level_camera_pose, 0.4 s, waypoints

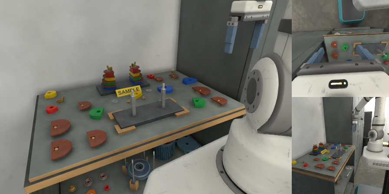R 289 110 537, 0 100 0, -88 0 -48, 110. Base. Camera 372, -1 46 89, 100 1 0
R572528384500600500412500452110 B500500500

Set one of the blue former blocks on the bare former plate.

R566546412509598483413500451088
